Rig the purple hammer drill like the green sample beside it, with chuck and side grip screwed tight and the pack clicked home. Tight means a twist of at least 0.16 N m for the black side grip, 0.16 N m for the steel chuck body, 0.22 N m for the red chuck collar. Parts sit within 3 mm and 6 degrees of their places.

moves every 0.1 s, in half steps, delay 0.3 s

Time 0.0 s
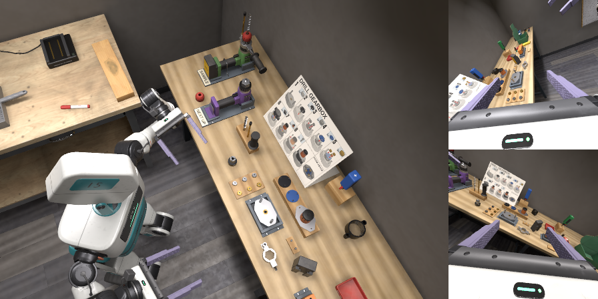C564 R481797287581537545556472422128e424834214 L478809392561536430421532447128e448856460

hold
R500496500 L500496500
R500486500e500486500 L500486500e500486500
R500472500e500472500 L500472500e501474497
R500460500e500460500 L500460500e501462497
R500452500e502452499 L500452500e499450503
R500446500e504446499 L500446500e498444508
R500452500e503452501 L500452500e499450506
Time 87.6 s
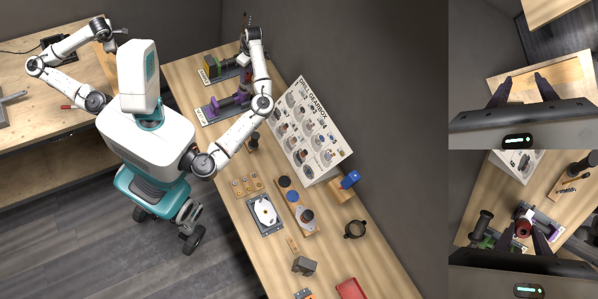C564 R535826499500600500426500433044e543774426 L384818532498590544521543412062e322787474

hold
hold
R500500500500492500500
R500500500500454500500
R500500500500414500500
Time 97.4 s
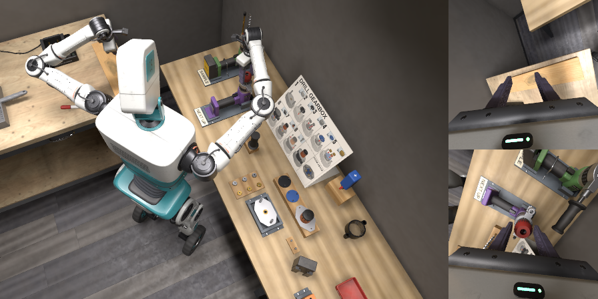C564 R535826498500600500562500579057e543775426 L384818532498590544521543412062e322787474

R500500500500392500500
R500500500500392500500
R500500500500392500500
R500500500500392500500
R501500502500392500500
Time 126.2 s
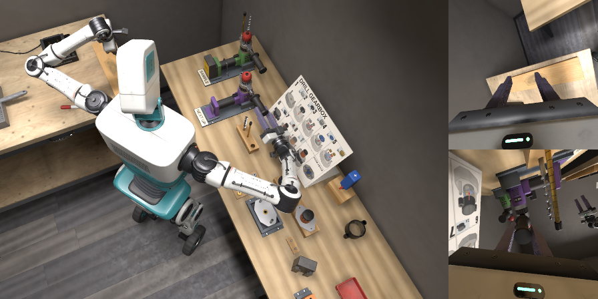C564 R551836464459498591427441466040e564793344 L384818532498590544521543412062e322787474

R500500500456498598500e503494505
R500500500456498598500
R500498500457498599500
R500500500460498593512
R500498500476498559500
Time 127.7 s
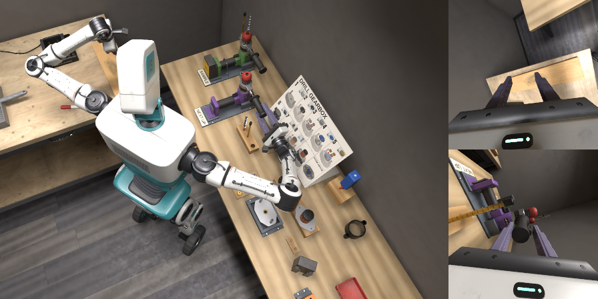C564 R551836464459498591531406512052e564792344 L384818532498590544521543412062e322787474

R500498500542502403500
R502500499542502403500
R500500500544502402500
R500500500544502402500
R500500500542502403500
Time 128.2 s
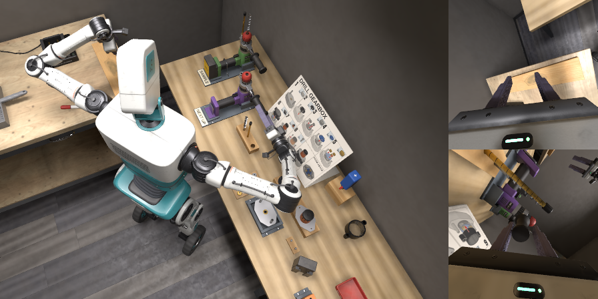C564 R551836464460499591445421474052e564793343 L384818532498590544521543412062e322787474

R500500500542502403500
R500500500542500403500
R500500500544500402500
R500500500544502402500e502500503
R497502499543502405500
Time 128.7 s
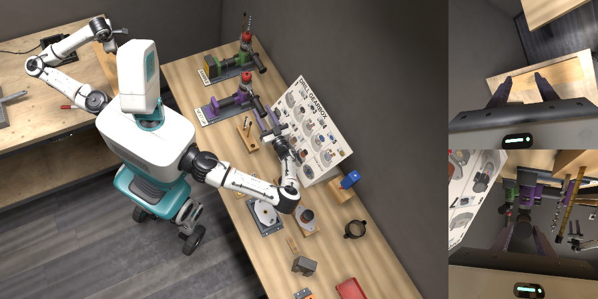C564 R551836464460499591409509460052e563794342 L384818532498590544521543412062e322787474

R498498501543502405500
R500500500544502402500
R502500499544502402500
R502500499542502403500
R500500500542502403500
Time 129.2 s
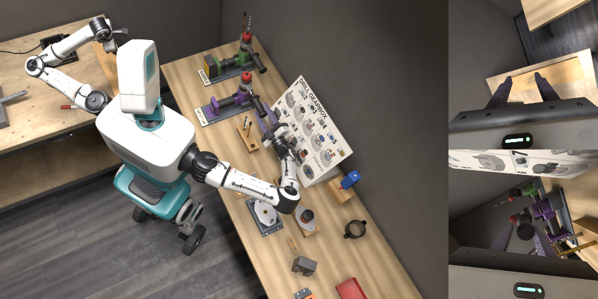C564 R551836464459499591457588482052e563794342 L384818532498590544521543412062e322787474

R500500500544502402500
R500500500544502402500
R500500500544500402500
R500500500544500402500
R500500500543502405500e501498502
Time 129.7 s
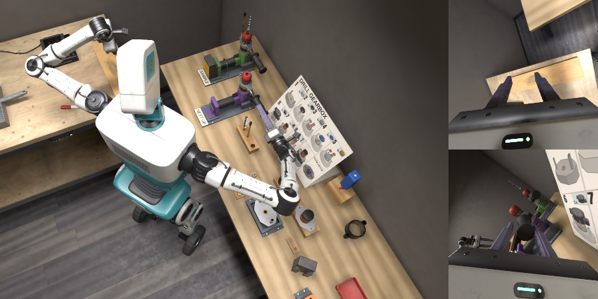C564 R551836464460499592545587521052e563795341 L384818532498590544521543412062e322787474

R500500500543502405500
R500498500544502402500
R500502500541502409500
R500502500525500443500
hold
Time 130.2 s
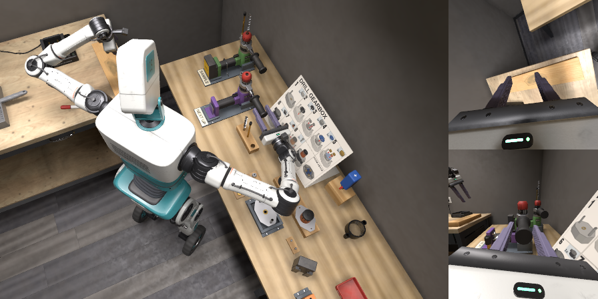C564 R551836464460498592591495540052e563796341 L384818532498590544521543412062e322787474

R500498500501500497500
R500498500500500500472
hold
hold
hold
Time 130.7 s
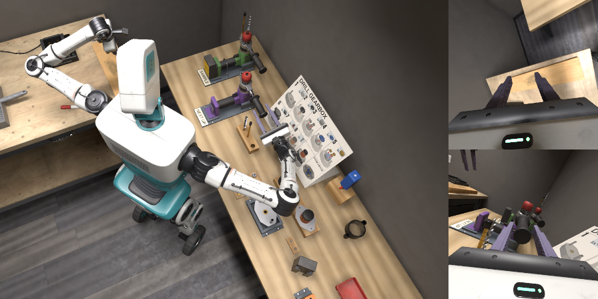C564 R551836464460499591587468538052e563796341 L384818532498590544521543412062e322787474

hold
hold
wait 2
R500500500483500540500
R500500500465500578500
R500500500459498591500
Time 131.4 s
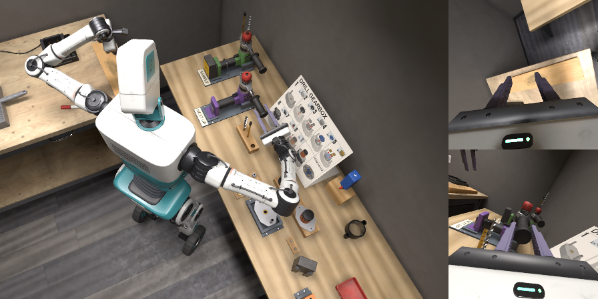C564 R551836464459498591587468538040e563796341 L384818532498590544521543412062e322787474

R500500500460498593500
R498500501459498594500
R498500501459498594500
R497500499459498594500
R497498499459498594500e503494505
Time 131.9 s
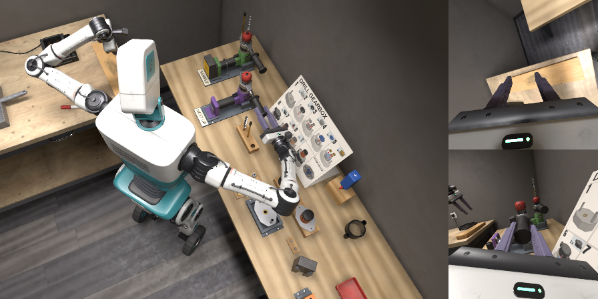C564 R551836464460499592582545537040e563796341 L384818532498590544521543412062e322787474

R497498499460498593500
R498498501460498593500
R498496501461498594500
R498496501461498594500
R498496501461500594500
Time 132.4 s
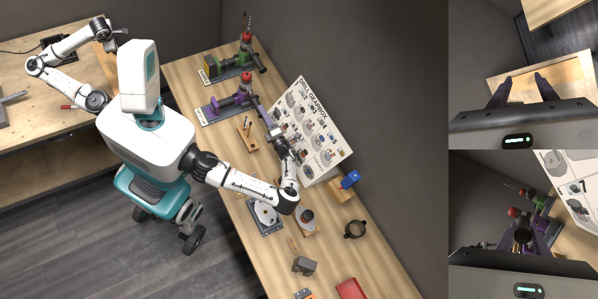C564 R551836464460500591513599506040e563795342 L384818532498590544521543412062e322787474

R500496500460500593500
R501496502465500585500
R501496502469500577500e504494507
R501498502470500572500
R503498501472502566500
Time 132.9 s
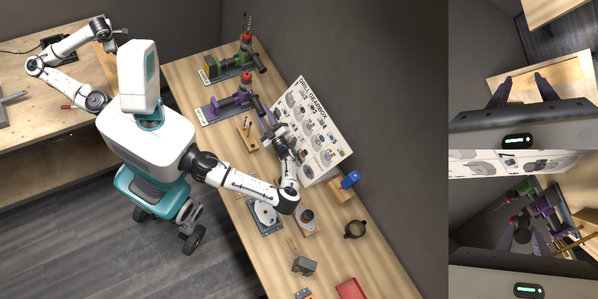C564 R551836464459500591435570470040e563795342 L384818532498590544521543412062e322787474

R503500501474502560500
R503500501480502549500
R503500501488502529500
hold
hold
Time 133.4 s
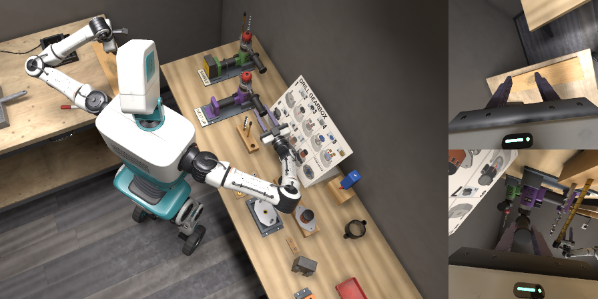C564 R551836464458499591409510459040e564794343 L384818532498590544521543412062e322787474

R503498501491502520500
R503498501484502537500
R503500501487502528500
hold
hold
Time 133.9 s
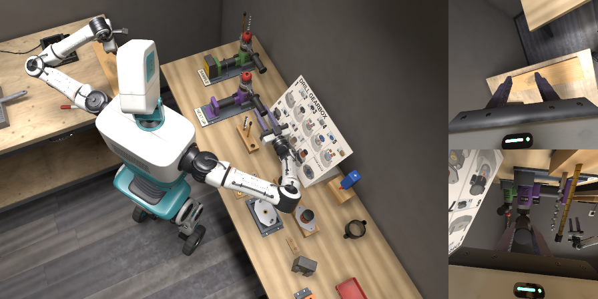C564 R551836464458498591410490459040e564794343 L384818532498590544521543412062e322787474

R501500502491502520500
R501500502484502537500
R501500502487502528500
hold
hold
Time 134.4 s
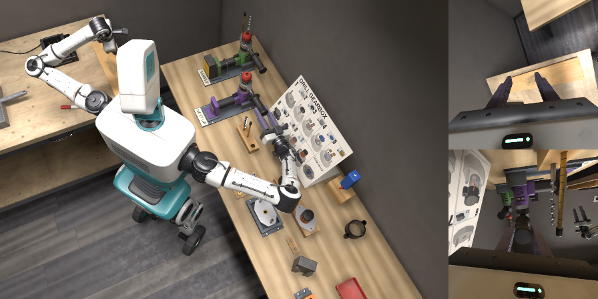C564 R551836464459498591413470460040e564794343 L384818532498590544521543412062e322787474

R503500501500502500520
hold
hold
R500500500
hold
hold
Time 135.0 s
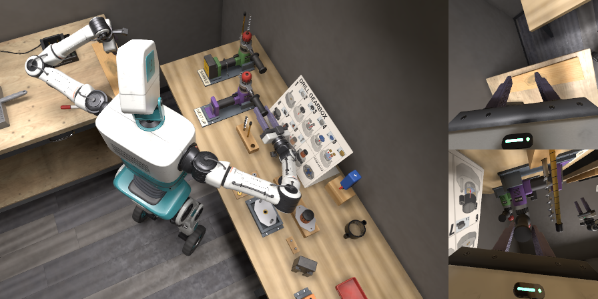C564 R551836465459498591416462462060e564794343 L384818532498590544521543412062e322787474

hold
R500500500500500500464
hold
hold
hold
hold
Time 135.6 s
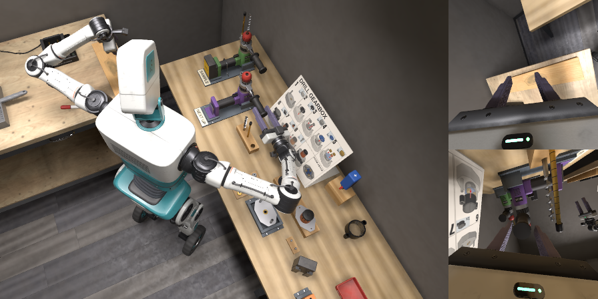C564 R551836464460498591416462462060e564793343 L384818532498590544521543412062e322787474

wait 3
R500500500486500530500
R500500500473498561500
R500500500468498568500
R497500499470498565500
R497500499473500558500
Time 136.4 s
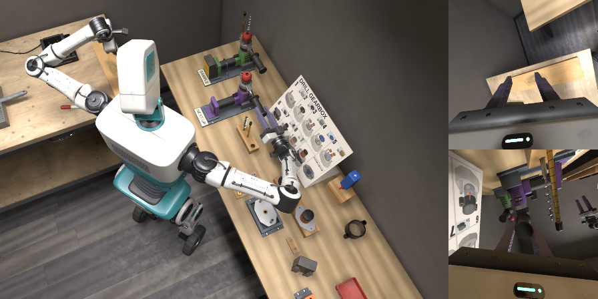C564 R551836465460498591423447465040e564793343 L384818532498590544521543412062e322787474

R499500498480500549500e503492505
R500500500488498529500
R500498500
hold
hold
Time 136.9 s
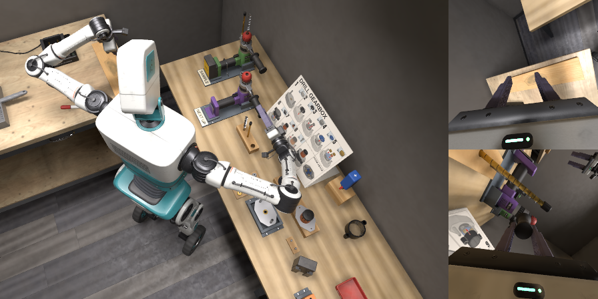C564 R551836465460499592460410481040e564792344 L384818532498590544521543412062e322787474

R499498498491500520500
R499498498484500537500
R500498500490498528500
hold
hold
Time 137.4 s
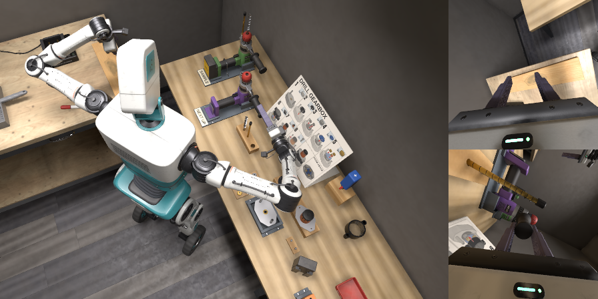C564 R551836465460499592473404488040e564792344 L384818532498590544521543412062e322787474

hold
hold
hold
R497496499
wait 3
R499496498493500522500
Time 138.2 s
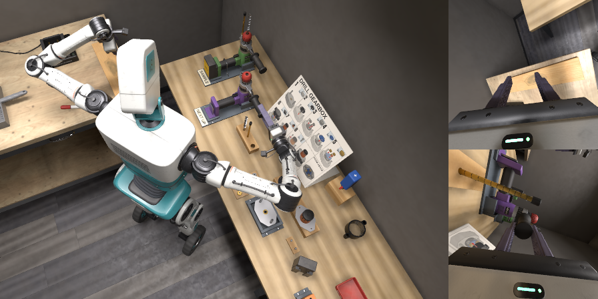C564 R551836465460499591481402491040e564792344 L384818532498590544521543412062e322787474

R499496498485500539500
R499498498491498530500
hold
hold
hold
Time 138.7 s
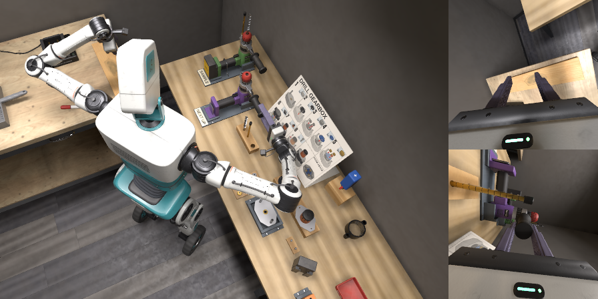C564 R551836465460500592498400499040e564792344 L384818532498590544521543412062e322787474

R499496498503500501520
hold
hold
hold
hold
hold
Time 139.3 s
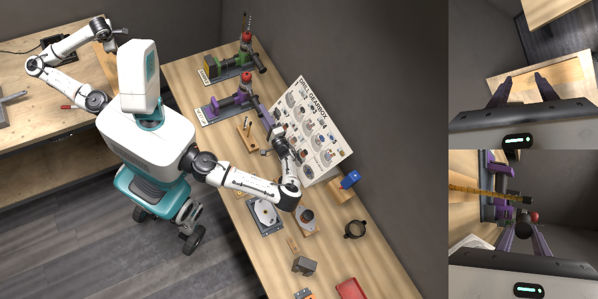C564 R551836464460499591499400499048e564792344 L384818532498590544521543412062e322787474

hold
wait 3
R501502502
hold
R500502500
hold
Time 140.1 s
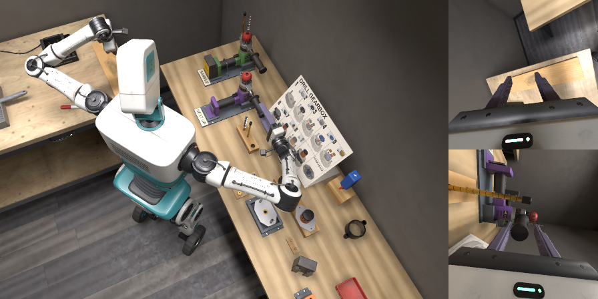C564 R551835464459498591499400498060e564792344 L384818532498590544521543412062e322787474

hold
R500500500500500500464
hold
hold
hold
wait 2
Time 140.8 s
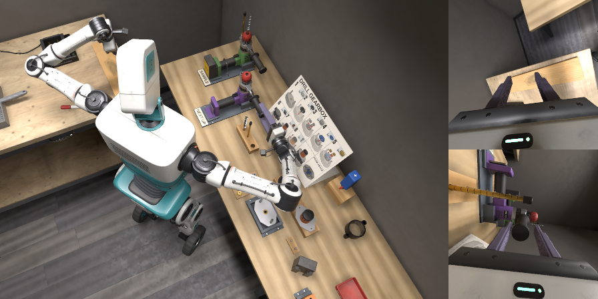C564 R551836464460498591499400498046e564792344 L384818532498590544521543412062e322787474

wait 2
R500500500484500534500
R500500500468498568500
R500500500464498581500
R498500501465498575512
R500500500478500550500
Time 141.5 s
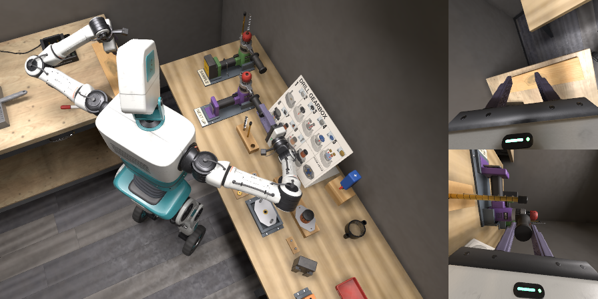C564 R551836464460498591517402506040e564792344 L384818532498590544521543412062e322787474

hold
R500500500495500508500
hold
R500500500
R500500500504500495500
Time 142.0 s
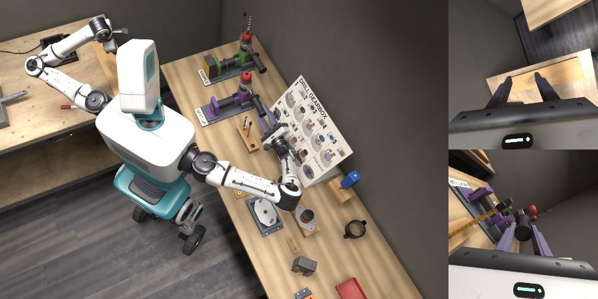C564 R551836464460499592556420523052e564791344 L384818532498590544521543412062e322787474

R500500500519500459500
R500500500535502422500
R500500500541502406500
R500500500542502403500
R501500502544502402500
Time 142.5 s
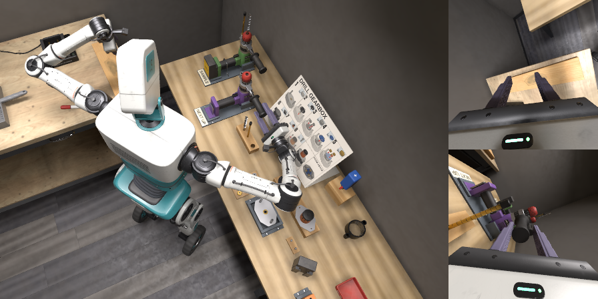C564 R551836464460498591538409515052e564792344 L384818532498590544521543412062e322787474

R500500500544502402500e502500503
R500500500543502401500
R500500500543502401500
R500500500544502402500
R500500500544500402500
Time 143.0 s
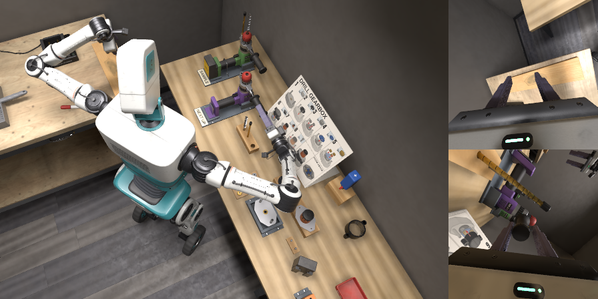C564 R551836464460498591451416477052e564793344 L384818532498590544521543412062e322787474

R500500500542502403500
R500500500542502403500
R500500500544502402500
R500502500544502402500
R500502500544502402500
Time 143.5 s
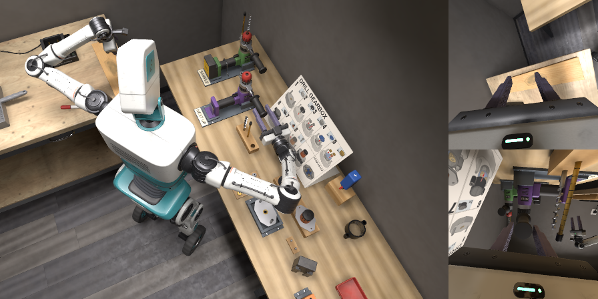C564 R551836464460499591408501460052e564794343 L384818532498590544521543412062e322787474

R500500500544502402500
R500500500544502402500e502498503
R500500500544502402500
R500498500544502402500
R500500500544502402500
